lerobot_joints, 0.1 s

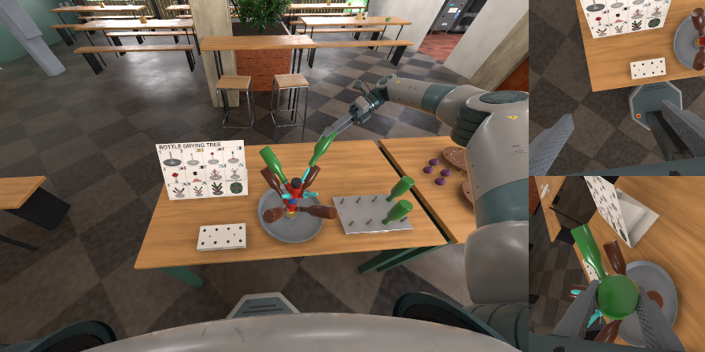R joints 92 41 -112 48 -25 86 -38, 705 -306 365, -17 74 -65, 49 -50 -71, 52. L joints -9 138 32 102 140 -94 32, 448 358 723, 0 0 -100, 0 -100 0, 128. Torso joints 878. Base. Camera 133 -6 819, 64 -5 -77, -7 -100 0
{"right_j1.pos": 91.8, "right_j2.pos": 40.8, "right_j3.pos": -112.2, "right_j4.pos": 48.2, "right_j5.pos": -25.4, "right_j6.pos": 86.2, "right_j7.pos": -37.8, "right_grip.pos": 40, "left_j1.pos": -8.6, "left_j2.pos": 137.6, "left_j3.pos": 32.3, "left_j4.pos": 101.9, "left_j5.pos": 139.8, "left_j6.pos": -94.2, "left_j7.pos": 31.8, "left_grip.pos": 100, "t1.pos": 878.2, "forward.pos": 0.0, "left.pos": 0.0, "turn_left.pos": 0.0}

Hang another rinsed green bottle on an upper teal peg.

{"right_j1.pos": 91.1, "right_j2.pos": 41.9, "right_j3.pos": -112.1, "right_j4.pos": 51.8, "right_j5.pos": -25.7, "right_j6.pos": 83.4, "right_j7.pos": -37.4, "right_grip.pos": 29, "left_j1.pos": -8.5, "left_j2.pos": 137.5, "left_j3.pos": 32.3, "left_j4.pos": 101.9, "left_j5.pos": 139.8, "left_j6.pos": -94.2, "left_j7.pos": 31.8, "left_grip.pos": 100, "t1.pos": 878.3, "forward.pos": 0.0, "left.pos": 0.0, "turn_left.pos": 0.0}
